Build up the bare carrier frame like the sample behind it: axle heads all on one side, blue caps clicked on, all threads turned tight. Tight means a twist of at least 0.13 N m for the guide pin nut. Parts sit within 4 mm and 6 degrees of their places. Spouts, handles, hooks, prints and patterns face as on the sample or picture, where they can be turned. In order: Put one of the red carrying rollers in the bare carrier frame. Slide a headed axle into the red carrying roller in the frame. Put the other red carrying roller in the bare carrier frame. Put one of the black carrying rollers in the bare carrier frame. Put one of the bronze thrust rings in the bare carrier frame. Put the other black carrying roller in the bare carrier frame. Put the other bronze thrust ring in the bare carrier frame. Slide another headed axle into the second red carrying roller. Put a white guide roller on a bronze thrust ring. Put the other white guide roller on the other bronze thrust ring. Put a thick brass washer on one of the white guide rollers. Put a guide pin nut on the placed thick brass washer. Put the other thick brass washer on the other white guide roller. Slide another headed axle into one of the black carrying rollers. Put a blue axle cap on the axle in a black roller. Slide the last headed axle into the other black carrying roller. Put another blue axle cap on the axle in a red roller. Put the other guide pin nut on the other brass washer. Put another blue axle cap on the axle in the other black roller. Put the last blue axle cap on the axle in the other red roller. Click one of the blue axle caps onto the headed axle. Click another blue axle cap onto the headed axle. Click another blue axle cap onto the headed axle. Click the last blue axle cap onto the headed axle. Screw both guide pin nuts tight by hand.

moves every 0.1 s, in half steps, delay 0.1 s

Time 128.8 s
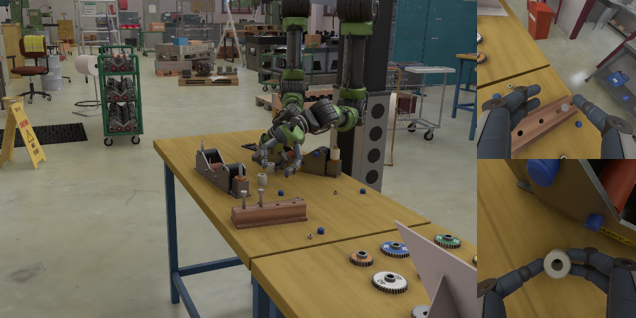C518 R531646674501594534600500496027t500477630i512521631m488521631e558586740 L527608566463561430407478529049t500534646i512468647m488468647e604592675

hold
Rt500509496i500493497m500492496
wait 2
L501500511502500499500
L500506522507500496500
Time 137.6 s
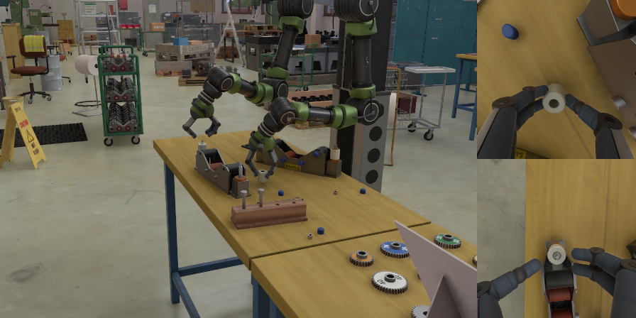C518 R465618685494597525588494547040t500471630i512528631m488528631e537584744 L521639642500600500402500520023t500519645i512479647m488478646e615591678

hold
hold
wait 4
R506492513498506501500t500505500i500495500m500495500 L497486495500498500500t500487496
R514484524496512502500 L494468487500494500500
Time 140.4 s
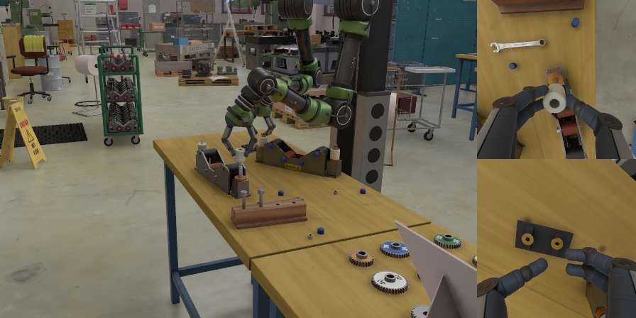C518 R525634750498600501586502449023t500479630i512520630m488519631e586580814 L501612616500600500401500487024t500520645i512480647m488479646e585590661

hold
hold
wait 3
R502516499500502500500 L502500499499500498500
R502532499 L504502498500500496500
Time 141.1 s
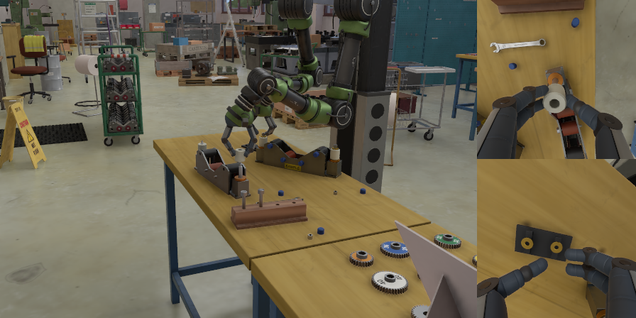C518 R525634751498600501585502448023t500479630i512520630m488519631e586579815 L501612616500600500401500487024t500520645i512480647m488479646e585590661

R502550499 L503506496
R502556499 L503510496
R502554499 L504514498501500497500
R503542501 L502516499
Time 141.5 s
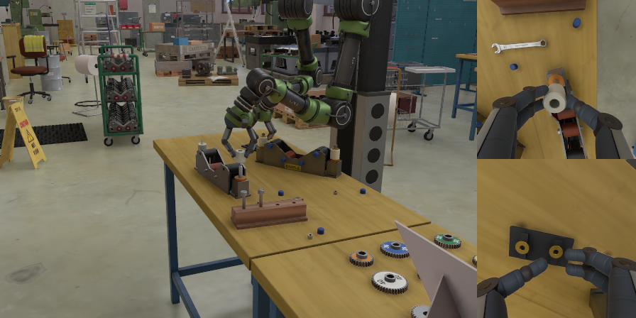C518 R525641751498600501585502447023t500479630i512520630m488519631e586579814 L501613615502600500401502487024t500520645i512480647m488479646e585590660

R503526501 L503516501
R503512501500500500500 L503518501
L503520501
L503524501
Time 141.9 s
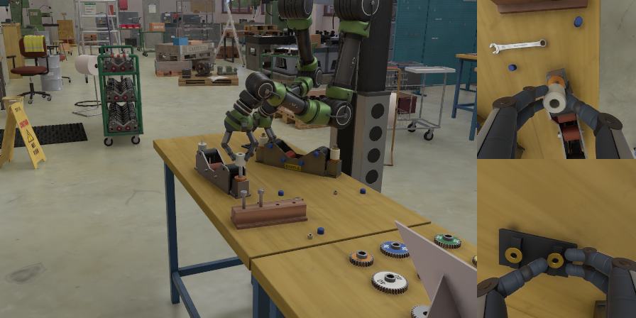C518 R525646751498600501585502447023t500479630i512520630m488519631e586580814 L501616615503600500401503487024t500520645i512480647m488479646e585590660

L503532501
L503538501
L503538501
L503532501
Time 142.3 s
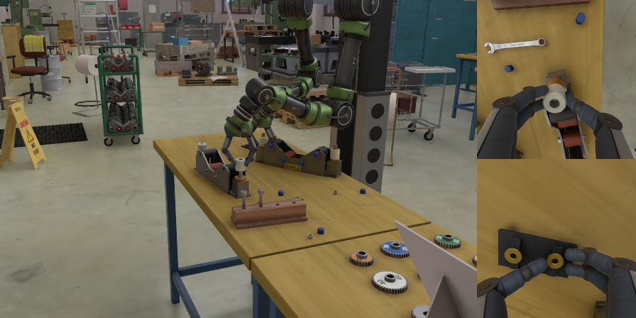C518 R525647751498600501585502447023t500479630i512520630m488519631e586580814 L501621615503600501401503487024t500520645i512480647m488479646e587590661

L503522501
L501514502
hold
L501502502
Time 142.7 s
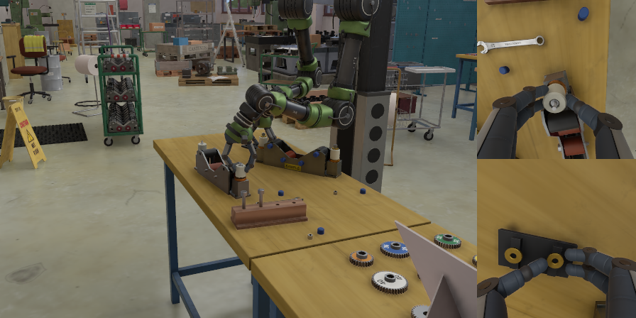C518 R525647751498600501585502447023t500479630i512520630m488519631e586580814 L501625615503600500401503487024t500520645i512480647m488479646e588591662

L503500501
hold
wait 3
Rt500505500i500495500m500495500 Lt500493498i500507498m500506498
Lt500501500i500501500m500501500
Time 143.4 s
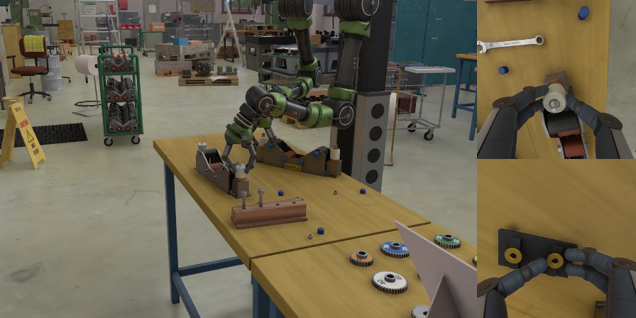C518 R525647751498600501585502447023t500479630i512520630m488519631e586580814 L501626615503600500401503487024t500520645i512480647m488479646e588591662

Rt500505500i500495500m500495500 Lt500501500i500498500m500498500
Rt500505500i500495500m500495500 Lt500502500i500497500m500497500
Rt500505500i500495500m500495500 Lt500503500i500496500m500496500
Rt500501499i500500499m500499499 Lt500507500i500494500m500494500
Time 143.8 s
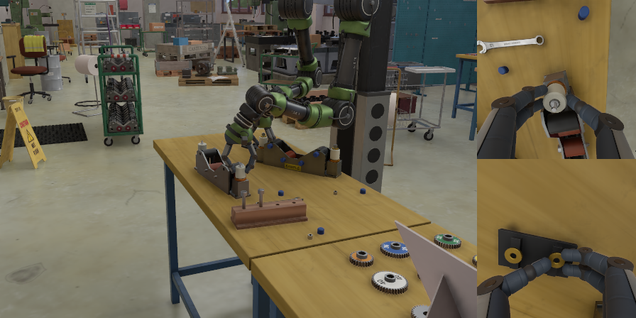C518 R525647751498600501585502447012t500485630i512514631m488514631e586580814 L501626615503600500401503487028t500522645i512478647m488477647e588591662

Rt500503497i500498498m500497498
Rt500504497i500497498 Lm500498500
Rt500506497i500496498m500496498
Ri500495498
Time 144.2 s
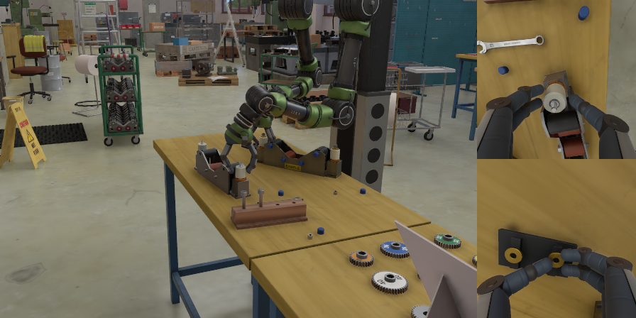C518 R525647751498600501585502447011t500486629i512514630m488513631e586580814 L501626615503600500401503487040t500528646i512473647m488471647e588591662

Rm500495498 L502492499
Rt500507497i500494498 L502480499
L502462499
Rt500508496m500494497 L501442502
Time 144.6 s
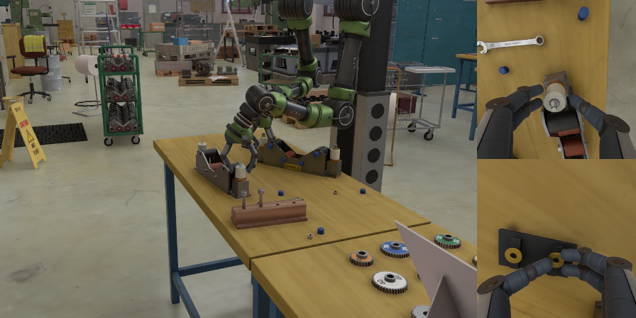C518 R525646751498600501585502447010t500486629i512514631m488513631e586580814 L501625615503600500401503487040t500529646i512472647m488472647e588591662

Rt500509495i500493496m500493496 L501438502
L501446502
R501496502 L503464501
R501486502
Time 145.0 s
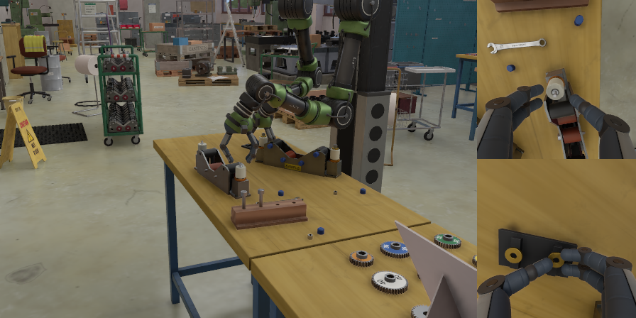C518 R525646751498600501585502447010t500486629i512514631m488513631e586580814 L501616615503600500401503487040t500529646i512472647m488472647e585590661

R501478502
R502472499
R502478499
R503484501
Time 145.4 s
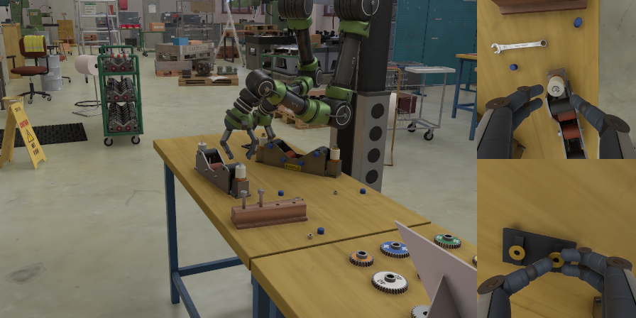C518 R525644751498600501585502447010t500486629i512514631m488513631e586579814 L501614615503600501401503487040t500529646i512472647m488472647e585590660

hold
hold
hold
R502500499
hold
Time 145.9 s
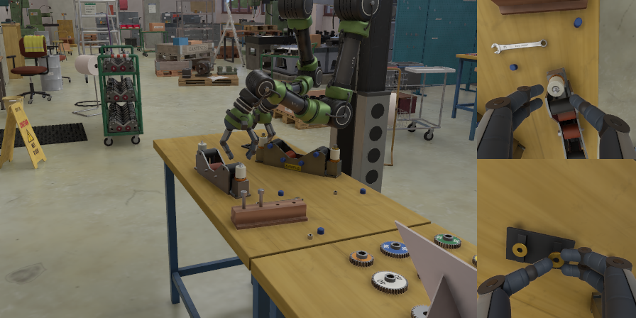C518 R525642751498600501585502447010t500486629i512514631m488513631e586579814 L501614615503600501401503487040t500529646i512472647m488472647e585590660

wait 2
R493490490500498500500 L509496487500498500500t500496500i500505500m500504500
R480480477501496502500 L517496471t500495500i500506500m500505500
R461460452501492502500 L534496443499494503500t500495500m500505500
R443444430501488502500 L551500417499494503500t500495500i500506500m500505500
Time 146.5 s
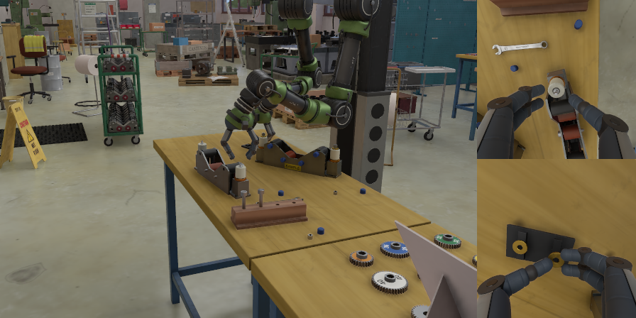C518 R524641749498600501585502448010t500486629i512514631m488513631e585580813 L502614614503600500401503486034t500526646i512475647m488474647e585590660

R431432414501484502500 L566506398501492502500t500495500m500505500
R426428403499482503500 L575510390500492500500t500496499i500503499m500503499
R429432392499480503500 L581516389500490500500t500498500i500501500m500502500
R435438385499480503500 L584520390498490501500
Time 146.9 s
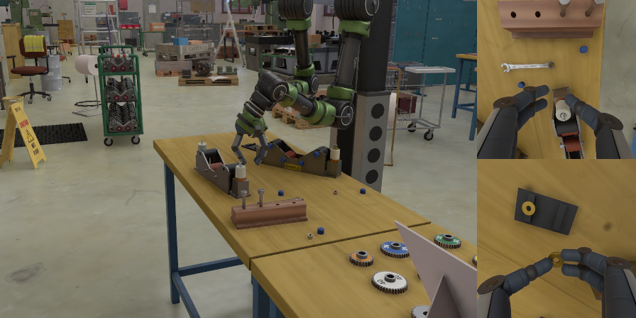C518 R514631737497600501589503455010t500486629i512514631m488513631e578587799 L511615599502600501402502482024t500521645i512481647m488480646e586590656

R446448377499478503500 L586524393498490501500
R458458369499478503500 L583526392498490501500m500501500
R470470361499476503500 L580530391500490500500
R479478357499476503500 L575532390498492501500
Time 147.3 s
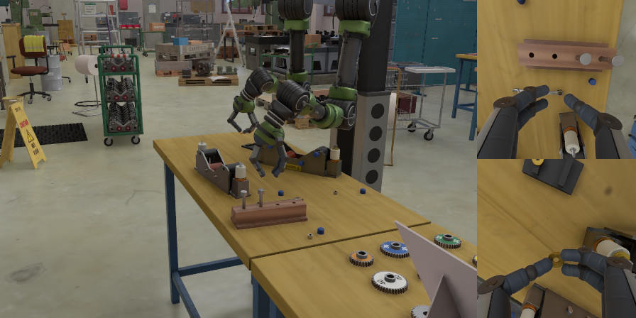C518 R504623717496600501594504466010t500486629i512514631m488513631e566592781 L525619581501600501403501477023t500520645i512481647m488480646e588589652

R487484355498476501500 L570538388498492501500
R491486355500476500500 L564540386498492501500
R496488355500476500500 L562542385498490501500
R497490354498476501500 L558542387498490501500
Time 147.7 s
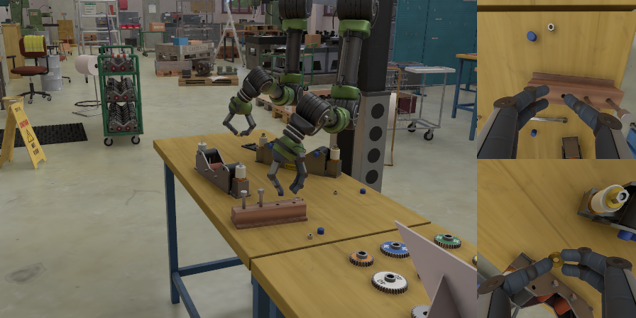C518 R501620693495600501598505479010t500486629i512514631m488513631e556591763 L536625562501600501404501472022t500520645i512481647m488481646e589587643

R500492355498476501500 L552540397498490501500
R503492356497476499500 L544534409498492501500
R505490355497474499500 L534524434
R505490355497474499500 L524516455496496502500
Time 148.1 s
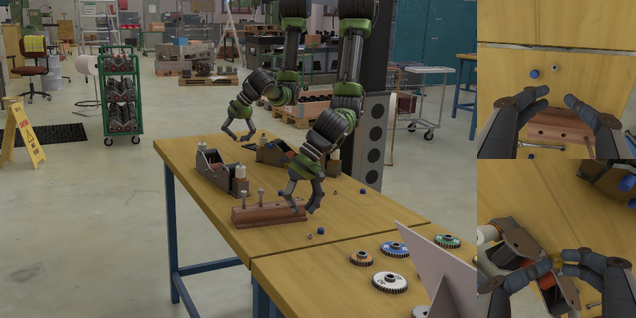C518 R501618669495600500600505492010t500486629i512514631m488513631e551587745 L545632544500600501405501467022t500520645i512481647m488481646e589582632

R505488355500472500500
R505490357499472498500 L507502492
R507490356499470498500
R506494359499470498500 L501498502
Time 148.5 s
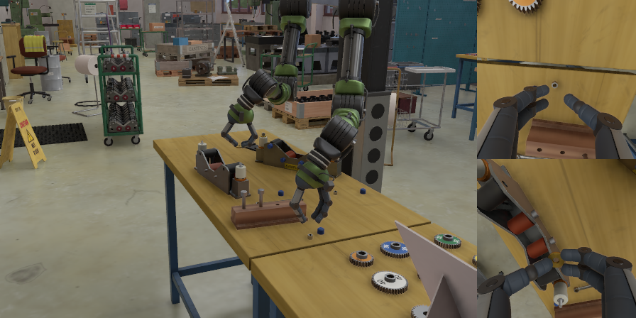C518 R501617644496600500600504507010t500486629i512514631m488513631e547578727 L548634538500600500406500466022t500520645i512481647m488481646e589581628

R506500368499470498500
R503508385499470498500
R501516421499478498500
R501520457497486499500
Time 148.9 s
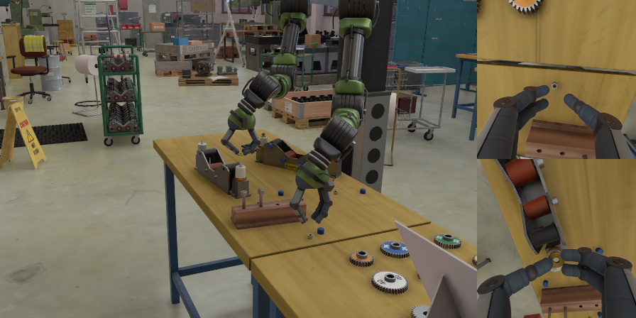C518 R502617622497600500597503524010t500486629i512514631m488513631e544565710 L548634538500600500406499466022t500520645i512481647m488481646e589581628

R501516484497494499500
R501508497
hold
R500500504
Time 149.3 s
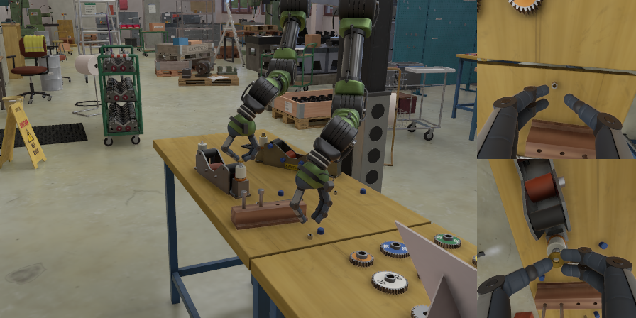C518 R502620616498600500595502530010t500486629i512514631m488513631e543560705 L548634538500600500406499466022t500520645i512481647m488481646e589581628

hold
hold
hold
hold
hold
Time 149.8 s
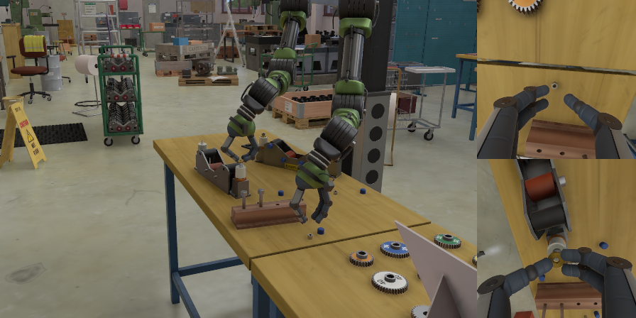C518 R502620616498600499595502530010t500486629i512514631m488513631e543560705 L548634538500600500406499466022t500520645i512481647m488481646e589581628

hold
L500496504
R501496506
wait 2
R502498504
hold
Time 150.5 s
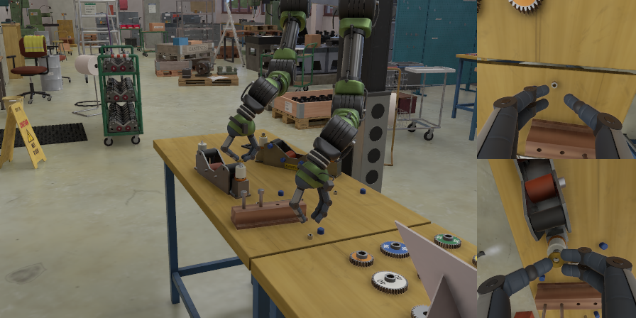C518 R502620616498600499595502530010t500486629i512514631m488513631e543560706 L547634538500600500406499466022t500520645i512481647m488481646e589581628

hold
R501498502501498502500 L503512501
R502500504502498504500 L504528498502502499500
R502502504 L504546498
R502506504 L502554499
